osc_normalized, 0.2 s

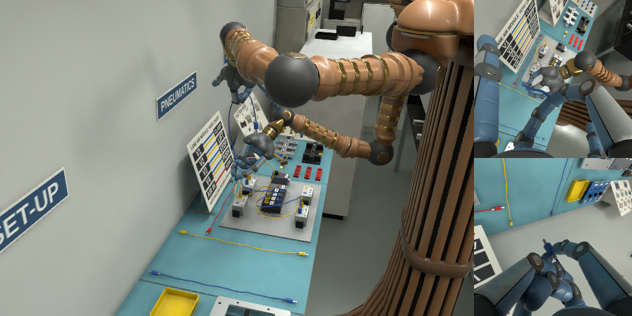R 605 54 298, 46 63 -63, 42 48 77, 0, tips 0 29 136, 12 0 179, 0 -24 91, -15 0 179. L 579 64 607, 0 -61 -79, -28 -76 59, 0, tips 0 6 162, 124 0 174, 0 -7 162, -116 0 177. Base. Camera 253 1447 1071, 22 -87 -44, -97 -26 2

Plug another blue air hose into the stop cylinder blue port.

[0.035, -0.298, 0.003, 0.012, -0.018, 0.061, 1.00, 0.000, 0.000, 0.000, 0.000, 0.000, 0.000, 0.000, 0.000, 0.000, 0.000, 0.000, 0.000, 0.049, -0.275, -0.004, -0.054, 0.001, -0.005, 1.00, 0.000, 0.000, 0.000, 0.000, 0.000, 0.000, 0.000, 0.000, 0.000, 0.000, 0.000, 0.000, 0.000, 0.000, 0.000]
